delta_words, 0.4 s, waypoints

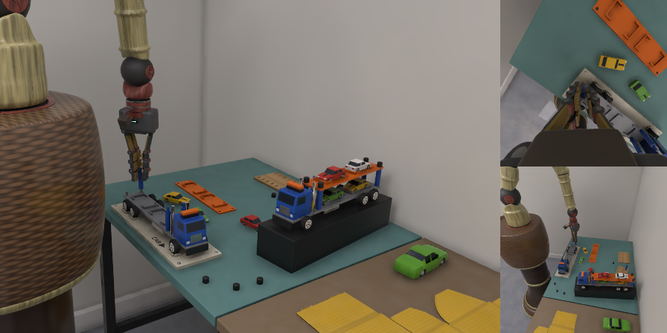R -276 476 1278, 1 100 0, 98 0 -21, 11. Base. Camera 573, 1 33 94, 100 -4 0

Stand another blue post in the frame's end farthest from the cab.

R down 6 close 10 B500500500
